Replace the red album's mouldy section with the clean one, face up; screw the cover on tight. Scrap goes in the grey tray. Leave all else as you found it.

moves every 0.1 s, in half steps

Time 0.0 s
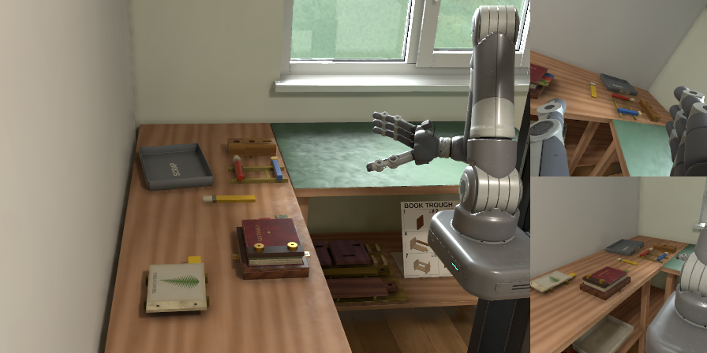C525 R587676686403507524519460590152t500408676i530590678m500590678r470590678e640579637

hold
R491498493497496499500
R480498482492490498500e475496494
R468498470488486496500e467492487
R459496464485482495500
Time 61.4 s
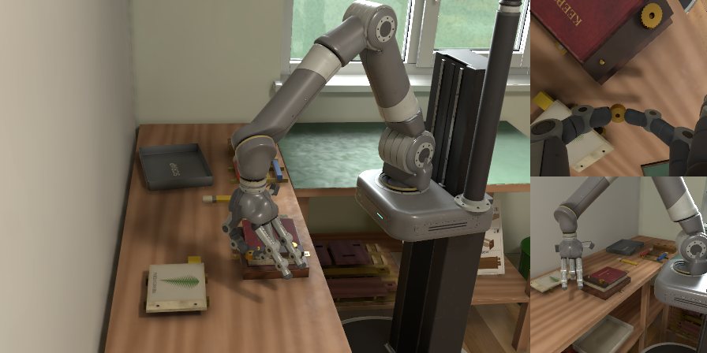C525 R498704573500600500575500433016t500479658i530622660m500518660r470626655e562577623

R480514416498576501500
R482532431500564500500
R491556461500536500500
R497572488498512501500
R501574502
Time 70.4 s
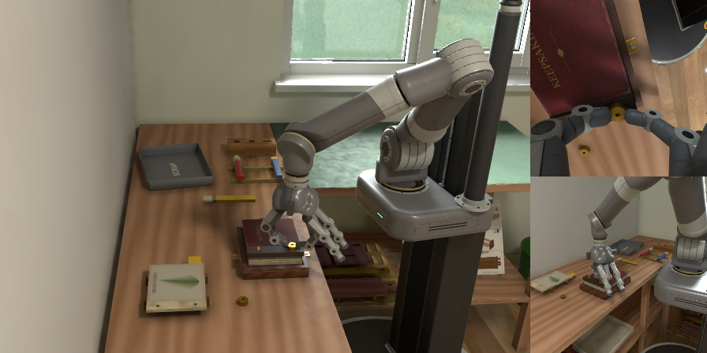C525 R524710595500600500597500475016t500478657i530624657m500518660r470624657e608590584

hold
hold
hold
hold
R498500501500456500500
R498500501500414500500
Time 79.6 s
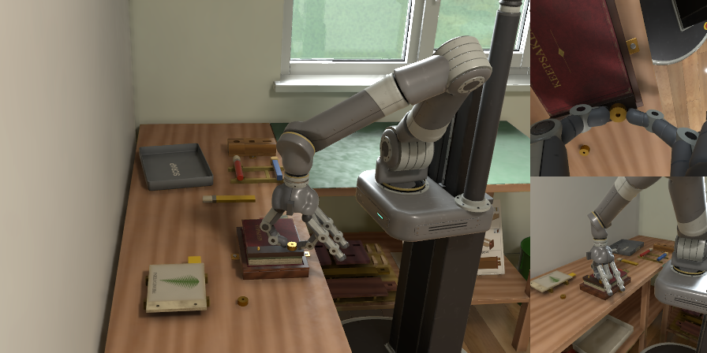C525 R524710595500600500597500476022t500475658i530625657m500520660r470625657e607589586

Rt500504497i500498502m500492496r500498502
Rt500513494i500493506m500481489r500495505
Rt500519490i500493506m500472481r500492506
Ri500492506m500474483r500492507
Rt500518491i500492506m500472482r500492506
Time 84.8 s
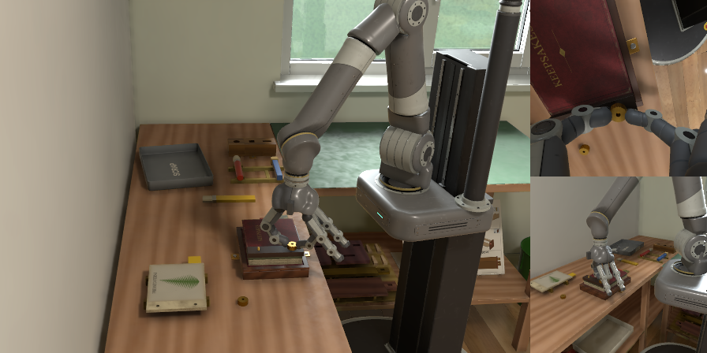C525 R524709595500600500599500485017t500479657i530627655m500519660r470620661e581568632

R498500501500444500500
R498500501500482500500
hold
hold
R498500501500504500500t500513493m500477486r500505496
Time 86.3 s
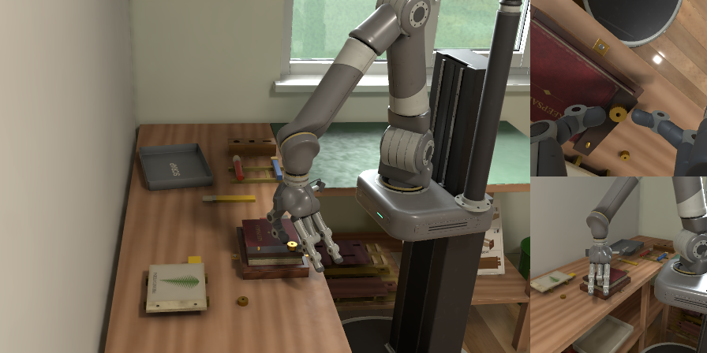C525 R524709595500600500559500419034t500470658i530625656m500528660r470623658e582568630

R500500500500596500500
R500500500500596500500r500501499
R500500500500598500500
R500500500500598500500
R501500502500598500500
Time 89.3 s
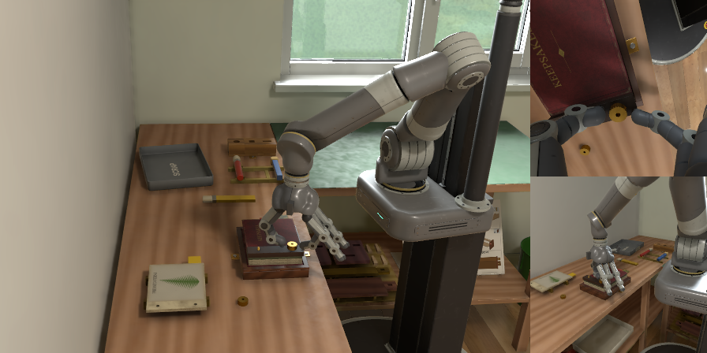C525 R524709595500600500597500474034t500470658i530625657m500528660r470625657e607587588

hold
R500500500
Rt500505500m500495500
hold
Rt500505500m500495500
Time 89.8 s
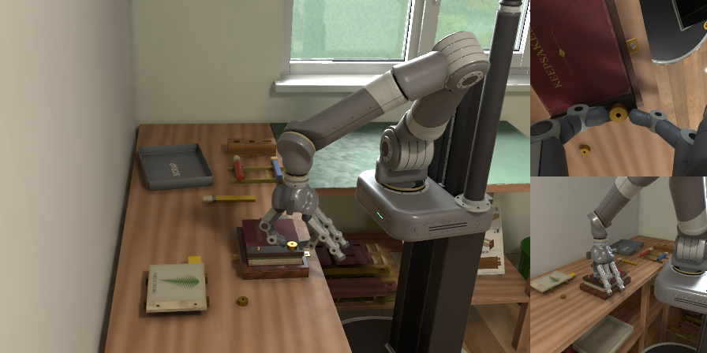C525 R524709595500600500597500475026t500474658i530625657m500524660r470625657e606587588

Rt500503500m500495500
Rt500503500m500495500
Rm500495500
Rt500500499m500497499
Rt500507496i500497503m500486493r500495504
Rt500514491i500493506m500476485r500493506
Rt500518489i500491508m500472481r500493506
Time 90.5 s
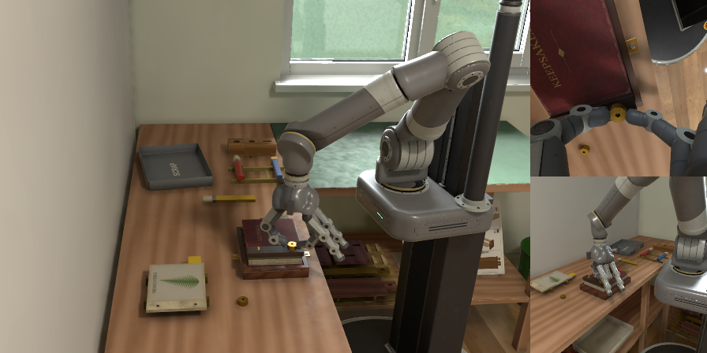C525 R524710595500600500597500475018t500477657i530622659m500519659r470621660e606587588

Rt500516491i500492506m500473483r500492506
Rt500518490i500492506m500471482r500492506
Ri500492506r500492506
Ri500492505r500492505
Ri500492505r500492505
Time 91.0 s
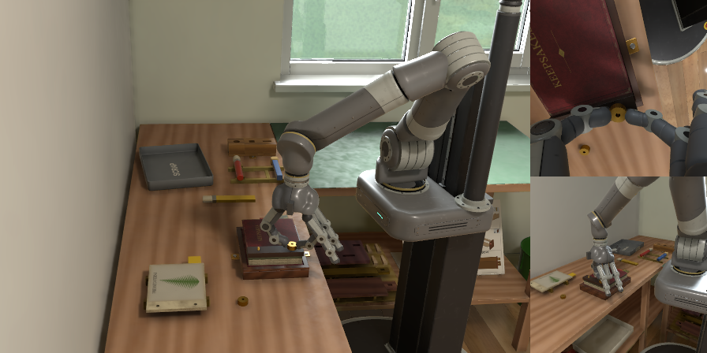C525 R524709595500600500597500475017t500478657i530610669m500519659r470610669e606587588

Ri500510492r500513490
Rt500517490i500515489r500516488
Ri500516488r500516488
Ri500511491r500509492
hold
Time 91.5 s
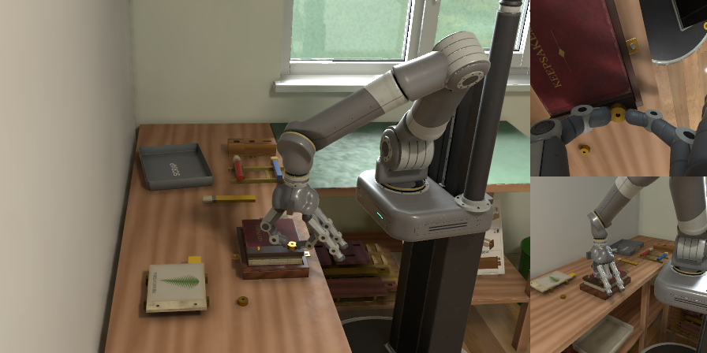C525 R524709595500600500597500475017t500478657i530623658m500519659r470624658e606587588

hold
hold
hold
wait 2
R498500501502458499500
R498500501502414499500
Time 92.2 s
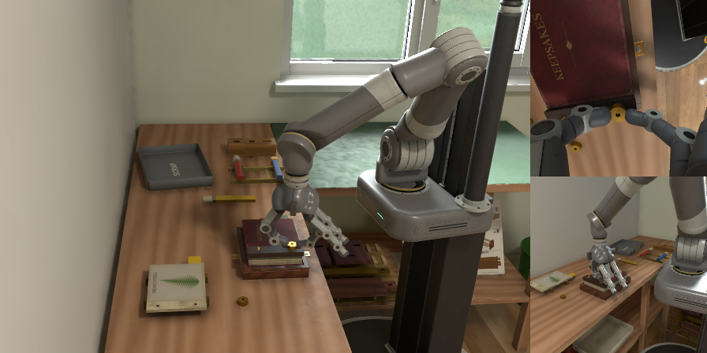C525 R524709595500600501600500498017t500478657i530626656m500519659r470626655e605585590

R498500501500402500500
R500500500498400501500e465456570
R500500500500400500500
R500500500500402500500
R499500498500402500500
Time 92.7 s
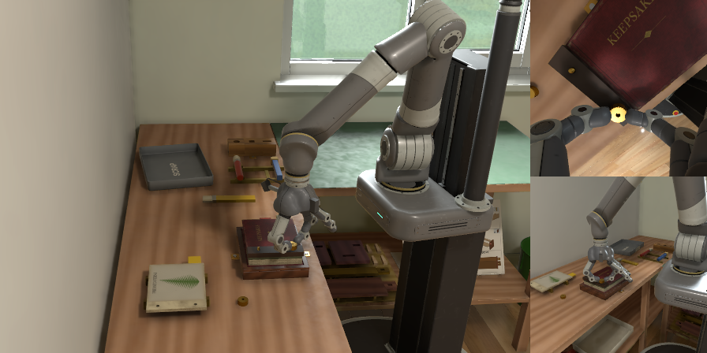C525 R524709596499600500559500581017t500478657i530626656m500519660r470626655e597574607

R499500498500400500500
R499500498500402500500
R501500497500402500500
R501500497500402500500
R501500497500402500500
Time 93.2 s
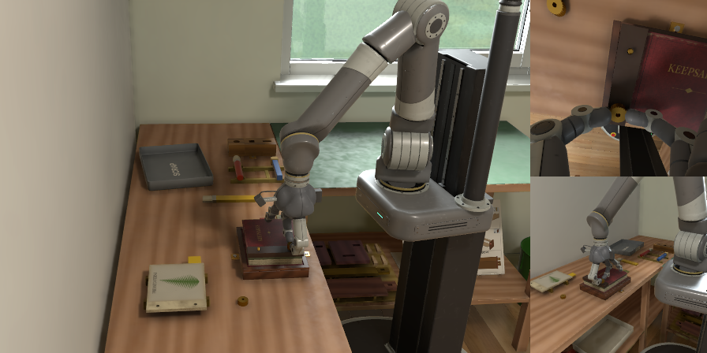C525 R524709596499600500467500594017t500478657i530626656m500519660r470626655e590570619

R502500499500402500500
R502500499500402500500
R502500499502402499500
R502500499502402499500
R502500499500402500500
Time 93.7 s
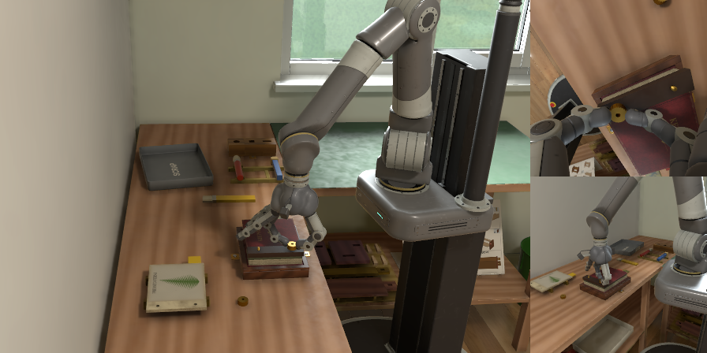C525 R523709595500600500404500527017t500478657i530626656m500519660r470626655e586569624

R502500499500402500500
R502500499500402500500
R501500502500402500500
R501500502500402500500
R501500502500402500500
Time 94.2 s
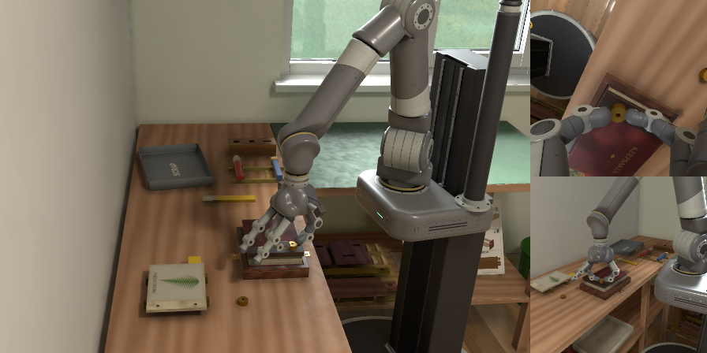C525 R524709595500600500423500437017t500478657i530626656m500519660r470626655e584569628

R500500500500400500500
R500500500500402500500e498500501
R500500500500402500500
R500500500500402500500
R500500500500402500500
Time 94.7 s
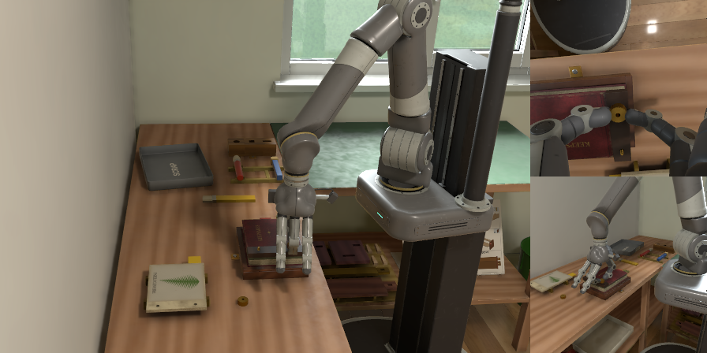C525 R524709595500600500508499400017t500478657i530626656m500519660r470626655e583569629

R500500500500400500500
R498500501500400500500
R498500501500402500500
R498500501501402502500
R500500500501402502500
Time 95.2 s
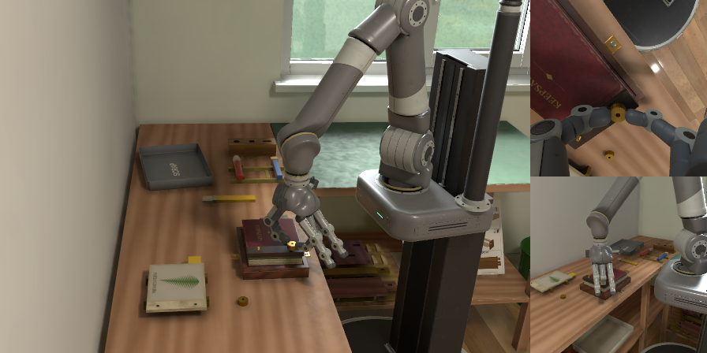C525 R524709595500600500587500450017t500478657i530626656m500519660r470626655e581568631

R500500500500402500500
R498500501500408500500
R498500501500444500500
R499500498500482500500
hold
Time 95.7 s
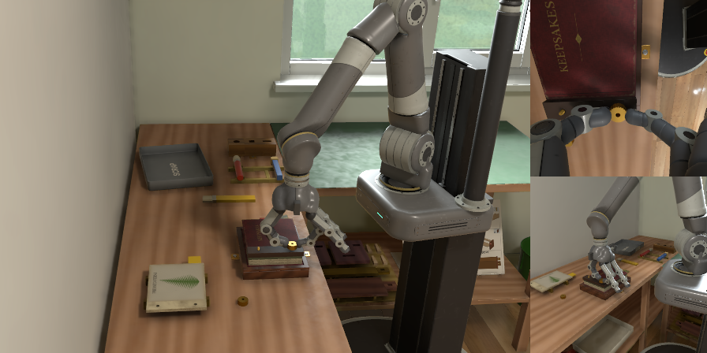C525 R524709595500600500600500502017t500478657i530626656m500519660r470626655e581568633

hold
R499500498500504500500t500509495m500484492
R499500498500506500500t500501500m500499500
R499500498500508500500t500498500m500501500
R499500498500510500500t500497500m500502500
R500500500500516500500t500496500m500503500
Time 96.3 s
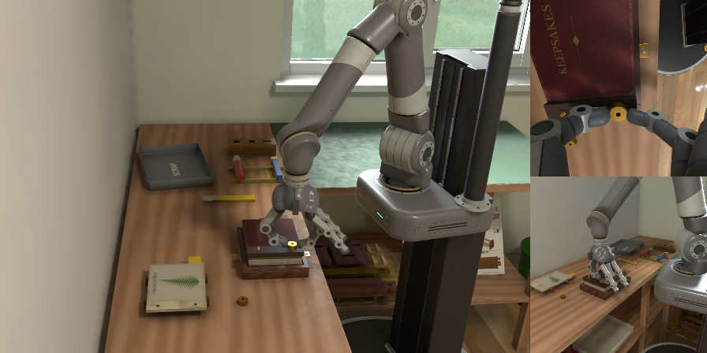C525 R524709595500600500600500496022t500476658i530626656m500521660r470626655e581568633

R500500500500528500500t500493501m500506500
R500500500500558500500t500495500i500499501m500507499r500499501
R500500500500586500500m500504499e507502489
R501500502500596500500t500499500m500501500
R500500500500598500500r500499501
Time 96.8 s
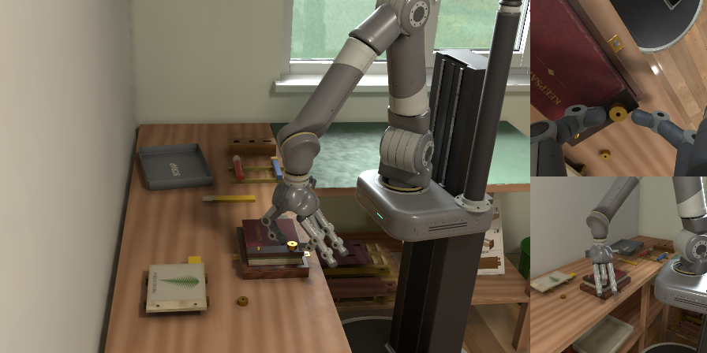C525 R524709595500600500579500439033t500471657i530625656m500527660r470625656e582569631

R498500501500598500500
R500500500499598498500
R501500502500598500500
R501500502500596500500
R500500500500596500500
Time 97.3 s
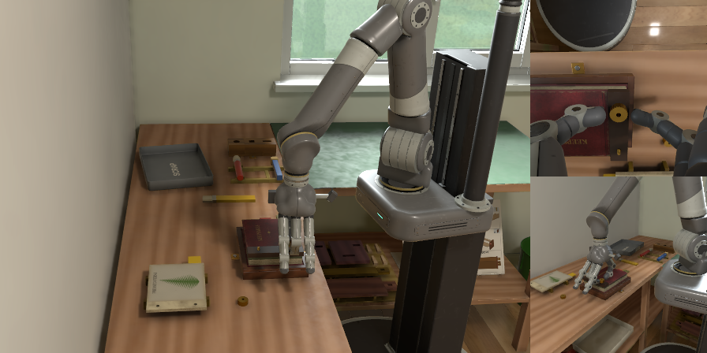C525 R524709595500600500496500400033t500470658i530625657m500527660r470625656e583569630

R500500500500598500500
R500500500500598500500
R501500502500596500500e509500488
R500500500498596501500
R502500499498598501500
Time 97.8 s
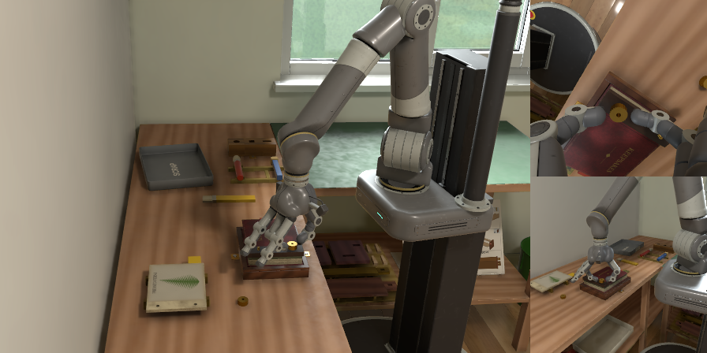C525 R524709595500600500417500445033t500470658i530625657m500527660r470625656e584569627

R500500500500598500500
R500500500500600500500
R500500500500602500500
R501500502500602500500
R500500500500602500500e511504484
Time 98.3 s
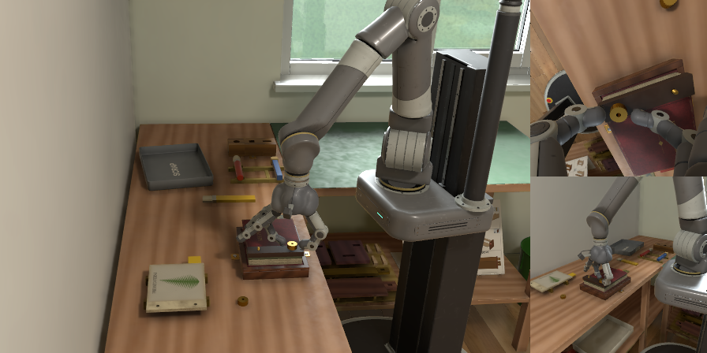C525 R524709596500600500408500539033t500470658i530625657m500527660r470625656e586569625

R502500499500602500500
R502500499500602500500
R500500500500602500500e514504477
R500500500498602501500
R500500500500602500500
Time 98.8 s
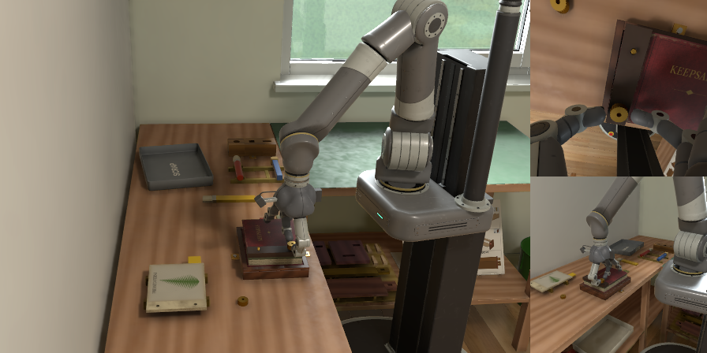C525 R524709595500600500482500598033t500470658i530625657m500527660r470625656e590570620

R498500501500602500500
R499500498500602500500e524512458
R500500500500602500500
R500500500500602500500
R501500502500602500500
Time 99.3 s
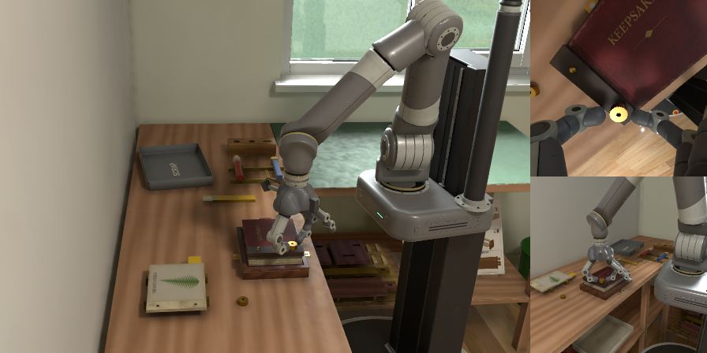C525 R524709595500600500573500568033t500470658i530625657m500527660r470625656e596574608

R500500500500600500500
R500500500500600500500
R500502500500602500500
R501500502502586499500
R500500500500544500500e510520473
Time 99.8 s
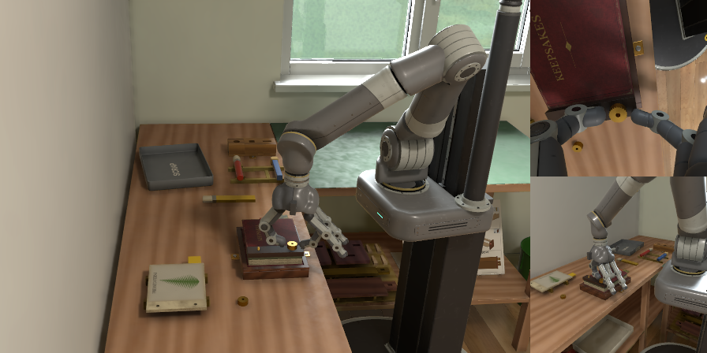C525 R524709595500600501598500480033t500470658i530625657m500527660r470625656e606585590

hold
hold
hold
hold
Rt500503500m500497500
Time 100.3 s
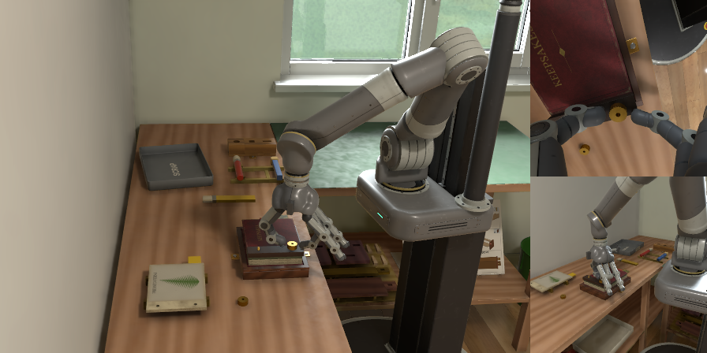C525 R524709595500600500597500476033t500470658i530625657m500527660r470625656e606585590

Rt500505500m500495500
Rt500505500m500495500
Rt500504500m500495500
Rt500503500m500495500
Rt500503500m500495500
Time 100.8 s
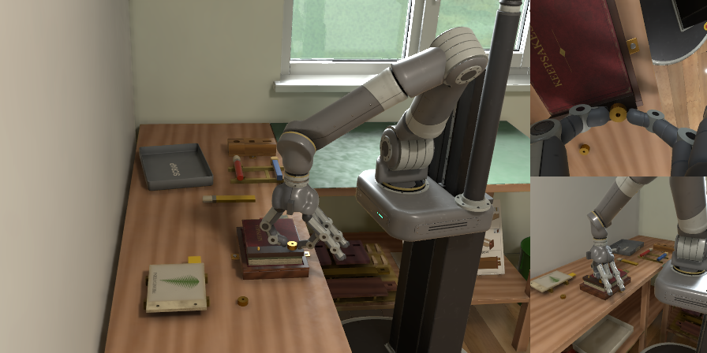C525 R524709595500600500597500476022t500476658i530625657m500521660r470625656e606585590

Rt500503500m500499500
Rt500504498i500498501m500492496r500498502
Rt500510494i500495504m500481489r500495504
Rt500516489i500493506m500471481r500493506
Rt500516490i500492506r500492506
Rt500518490i500492506m500471482r500492506
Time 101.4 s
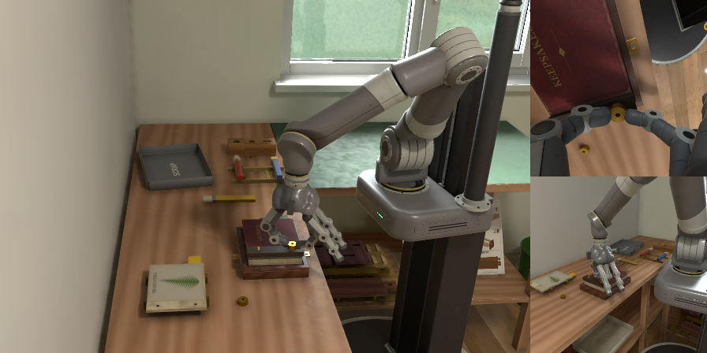C525 R524709595500600500597500476016t500478657i530618662m500518659r470618662e606585590

Ri500492506r500492506
Ri500492505r500492505
Ri500492505m500471481r500492505
Ri500505496r500505497
Ri500516488r500513491
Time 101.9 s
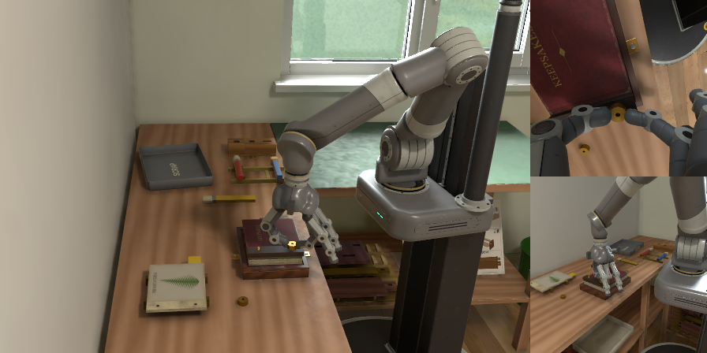C525 R524709595500600500597500476016t500478657i530608669m500518660r470609668e606585590

Rr500514490
Ri500511491r500512490
Ri500506495
hold
hold
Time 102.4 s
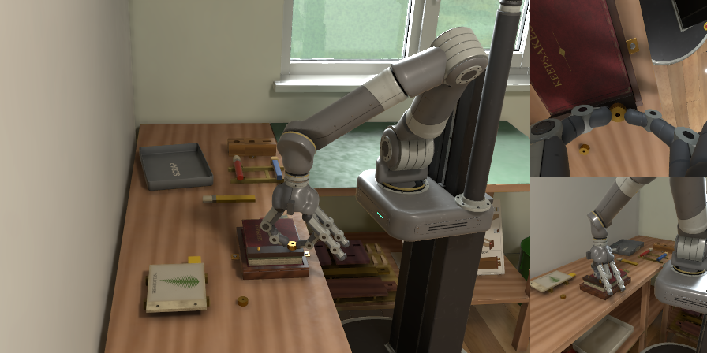C525 R524709595500600500597500476016t500478657i530627655m500518660r470626655e606585590

hold
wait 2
R498500501500456500500
R498500501500412500500
R498500501500398500500e465456570
R498500501500398500500
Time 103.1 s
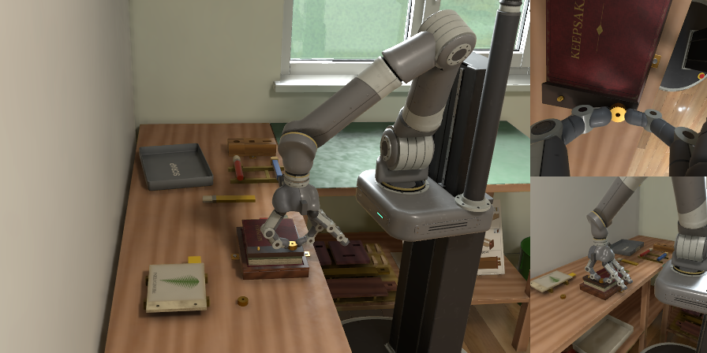C525 R524709595500600500593500538016t500478657i530627655m500518660r470626655e601578600

R500500500500398500500
R500500500500396500500
R499500498500398500500
R499500498500398500500
R499500498500398500500
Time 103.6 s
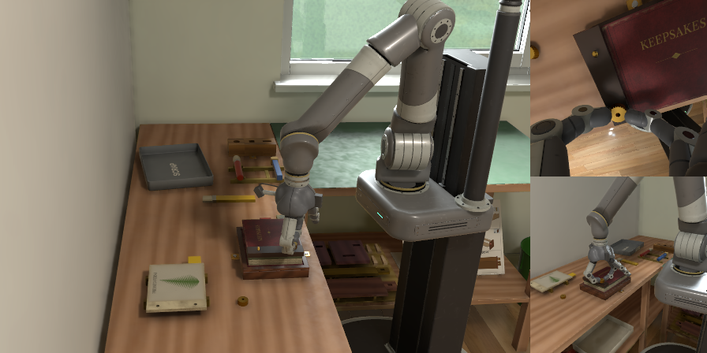C525 R524709596500600500518500598016t500479657i530627655m500518660r470626655e592572615

R499500498500398500500
R501500497500398500500
R501500497500398500500
R501500497500398500500
R502500499500398500500
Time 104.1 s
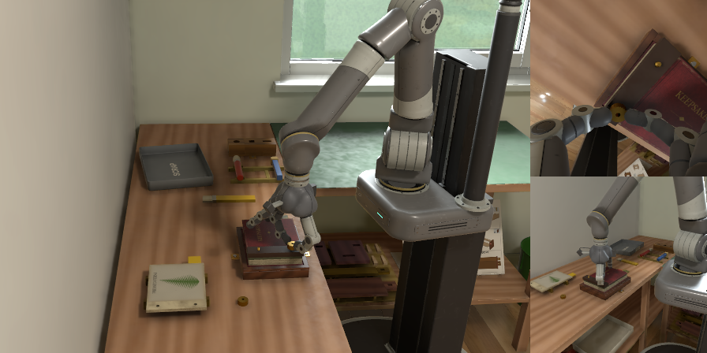C525 R524709596499600500427500568016t500479657i530627655m500518660r470626655e587569623

R502500499500398500500
R502500499500400500500
R502500499500400500500
R502500499502402499500
R502500499502404499500
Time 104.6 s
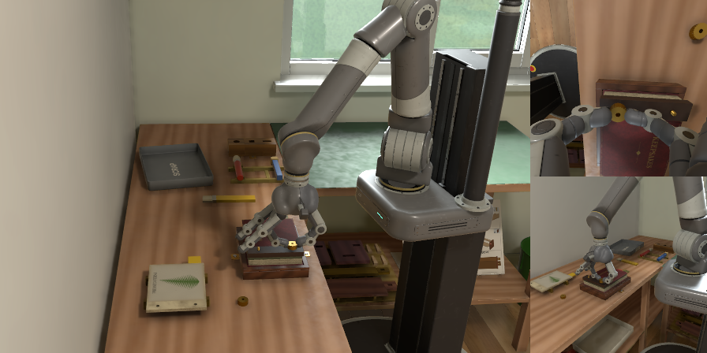C525 R523709595500600500402500478016t500479657i530627655m500518660r470626655e585569627

R502500499500404500500
R503500501500404500500
R501500502500402500500
R501500502500402500500e498500501
R501500502500404500500
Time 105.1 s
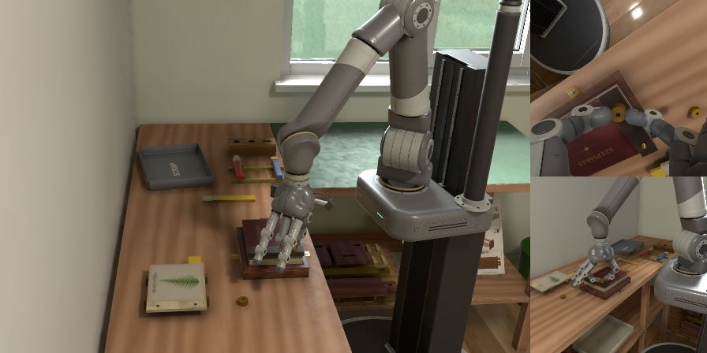C525 R524709595500600500461500408016t500479657i530627655m500518660r470626655e584568629

R500500500500404500500
R500500500502404499500
R498500501502402499500
R498500501500402500500
R498500501500404500500
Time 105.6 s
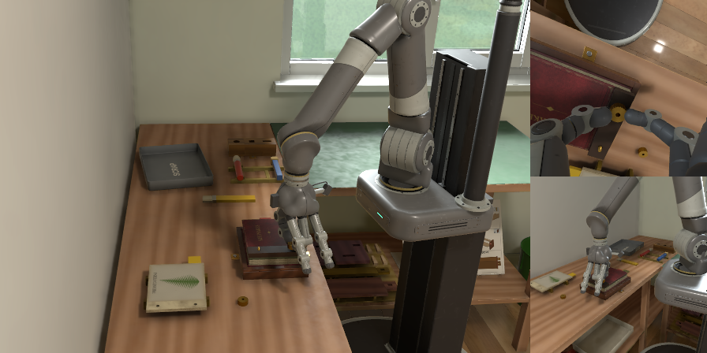C525 R524709595500600500552500414016t500479657i530627655m500518660r470626655e582568631

R498500501500404500500
R498500501500402500500
R500500500500402500500
R500498500500410500500
R498494501500432500500
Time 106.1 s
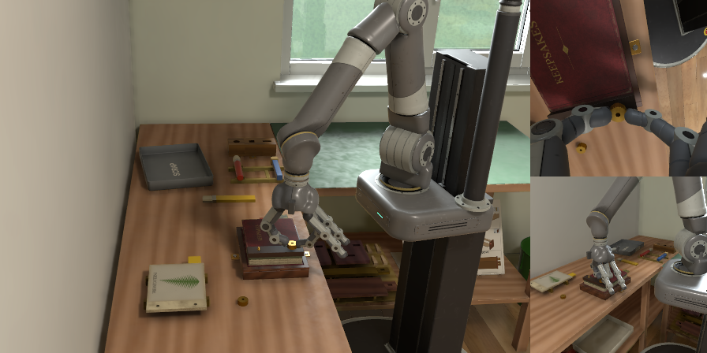C525 R524709596500600500599500487016t500479658i530627655m500518660r470626655e581568632

R498488501500456500500
R500478500500478500500
R502476499
R500484500
hold
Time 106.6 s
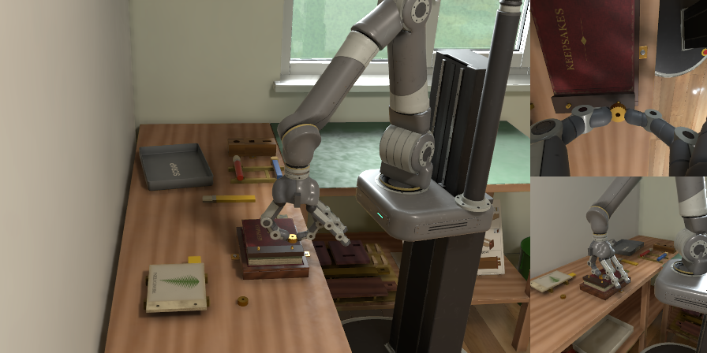C525 R524704596500600500600500502016t500479658i530627655m500518660r470626655e583567635

hold
hold
R486500508500538500500
R469500519500574500500
R462500525500590500500
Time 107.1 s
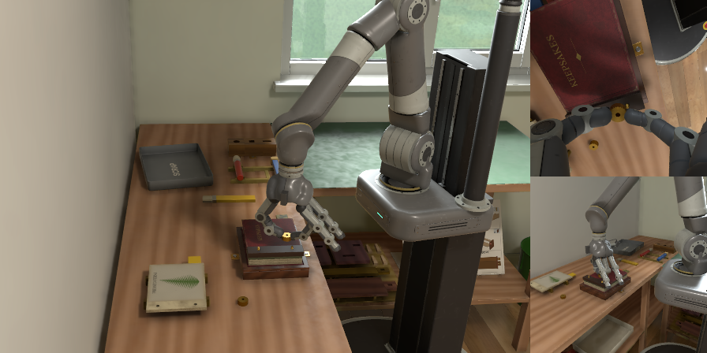C525 R519704598500600500594500465016t500479658i530627655m500518660r470626655e582568635

R460500526500596500500e488506484
R460500526500598500500
R459500525500596500500
R458500528501596502500
R460500526501598502500
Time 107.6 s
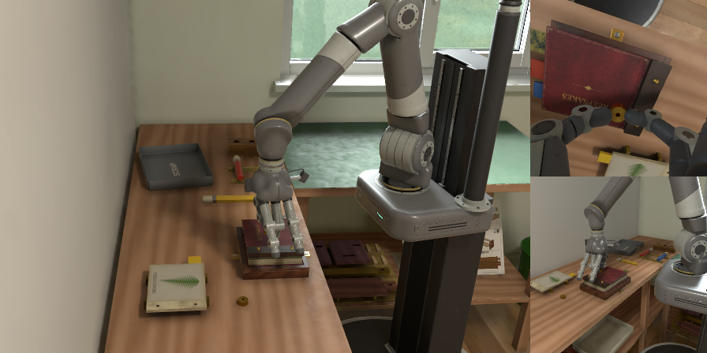C525 R508705605500600500526500403016t500479658i530627655m500518660r470626655e578569631

R462500525500598500500
R462500525500598500500
R460498526500598500500e485510474
R459498525500598500500
R459500525501596502500
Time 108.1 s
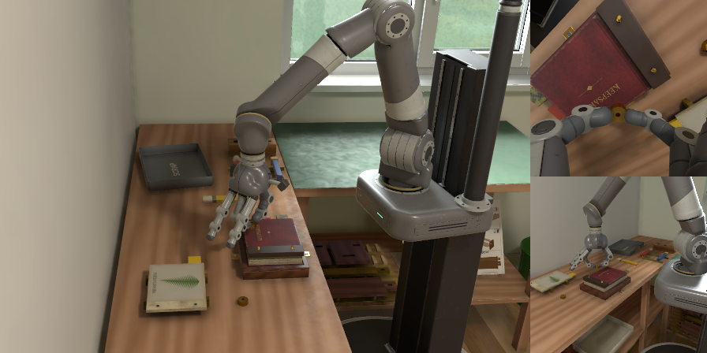C525 R496704612501600500436500423016t500479658i530627655m500518660r470626655e572572624

R460500526501596502500
R462500525500596500500
R459500525498598501500e478520464
R460500526501598502500
R462500525501596502500
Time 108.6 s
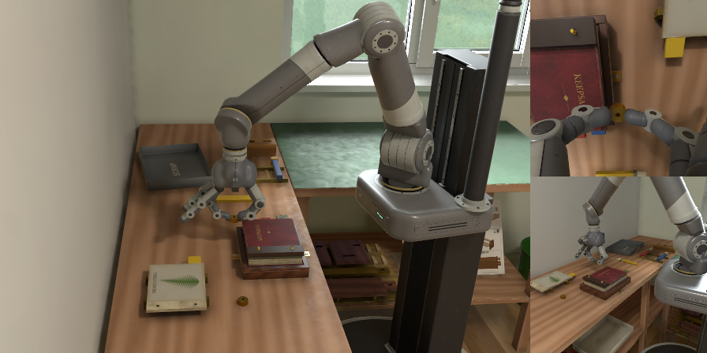C525 R485704620500600500400500508016t500479658i530627655m500518660r470626655e566578615

R460500526500596500500
R458500528500598500500
R460500526501598502500e472538454
R461502524501596502500e471542452
R461512524501594502500e463548454
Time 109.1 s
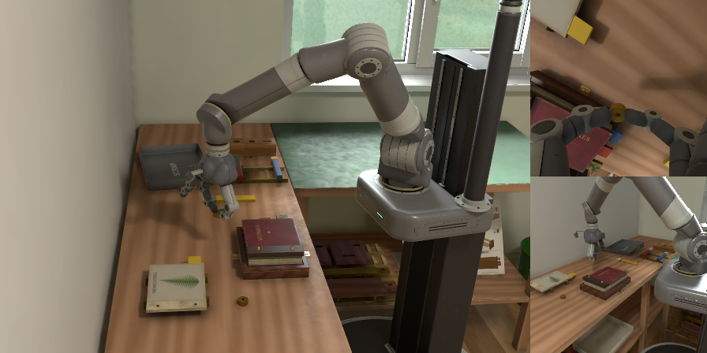C525 R474705626500600500449500586016t500479658i530627655m500518660r470626655e558587603

R463526524498586501500e459554459
R477552516498554501500e461548470
R491572505501522502500
R498576501
R502568499
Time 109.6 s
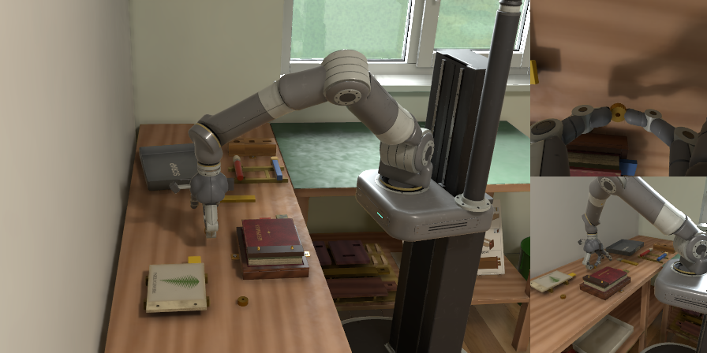C525 R469722629500600500482500598016t500479658i530627655m500518660r470626655e547600595

R503550501
R503530501
R502512499
R500502500
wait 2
Rt500509495m500484491
